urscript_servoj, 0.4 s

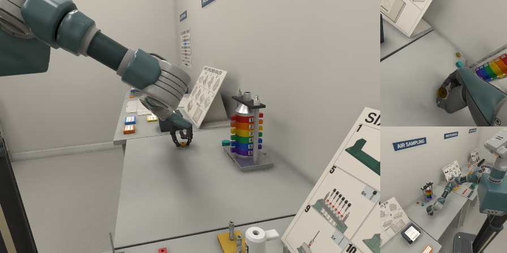R joints 52 29 -90 96 17 -84 105, 513 -60 14, 0 0 -100, 89 -45 0, 13, tips 15 27 124, 16 66 125, 6 43 72, -10 40 64, -21 39 58. Torso joints 750. Base. Camera -11 -833 388, 56 77 -31, 80 -60 -5
servoj([0.9012, 0.5070, -1.5782, 1.6837, 0.2901, -1.4661, 1.8404])
rq_move(220)
set_thumb([0.015, 0.027, 0.124])
set_index([0.016, 0.066, 0.125])
set_middle([0.006, 0.043, 0.072])
set_ring([-0.010, 0.040, 0.064])
set_little([-0.021, 0.039, 0.058])
set_torso([0.750])
set_base([0.000, 0.000, 0.0000])

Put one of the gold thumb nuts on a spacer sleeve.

servoj([0.9068, 0.5108, -1.5731, 1.6994, 0.2963, -1.4798, 1.8370])
rq_move(255)
set_thumb([0.017, 0.043, 0.120])
set_index([0.017, 0.051, 0.121])
set_middle([0.006, 0.043, 0.068])
set_ring([-0.010, 0.040, 0.060])
set_little([-0.020, 0.040, 0.055])
